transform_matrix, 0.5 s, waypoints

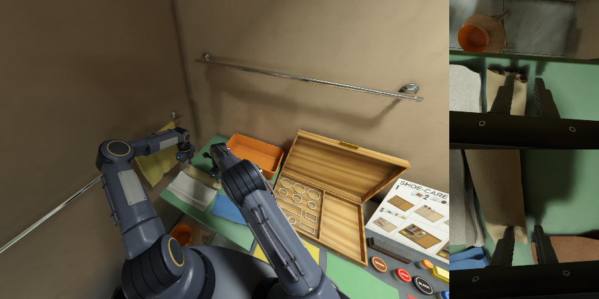R 497 168 33, 0 0 -100, 97 -26 0, 26. L 553 381 33, -1 0 -100, 97 -26 -1, 26. Base. Head 15 45. Camera 52 24 736, 68 18 -71, 26 -97 0
right matrix: 0.258 0.966 -0.003 0.497 0.966 -0.258 0.001 0.168 0.000 -0.003 -1.000 0.033; gripper: 0.026
left matrix: 0.261 0.965 -0.010 0.553 0.965 -0.261 0.001 0.381 -0.002 -0.010 -1.000 0.033; gripper: 0.026
base: 0.000 0.000 0.000
head: 0.260 0.787

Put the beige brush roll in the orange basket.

right matrix: 0.258 0.966 -0.004 0.497 0.966 -0.258 0.001 0.168 0.000 -0.005 -1.000 0.021
left matrix: 0.260 0.966 -0.014 0.554 0.966 -0.260 0.003 0.382 -0.001 -0.014 -1.000 0.020
base: 0.000 0.001 0.000
head: 0.263 0.786
